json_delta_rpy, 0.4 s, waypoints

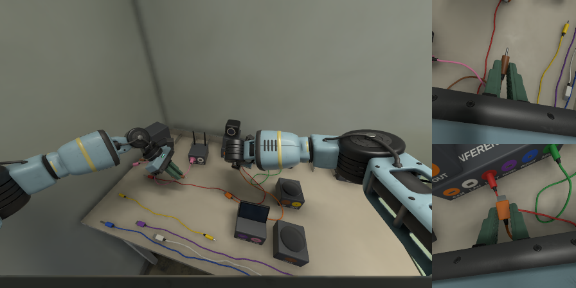R 570 -119 92, 51 -27 -82, -45 -89 1, 19. L 482 153 116, -10 -57 -82, -99 17 1, 10. Base. Head 0 40. Camera 115 0 590, 76 0 -64, 0 -100 0

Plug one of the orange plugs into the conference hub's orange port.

{"right": {"position": {"x": 51.3, "y": 69.6, "z": -21.4}, "rotation": {"roll": -0.1, "pitch": -0.2, "yaw": 9.5}, "grip": 0.00}, "left": {"position": {"x": 0.0, "y": 0.1, "z": -0.2}, "grip": 0.00}}
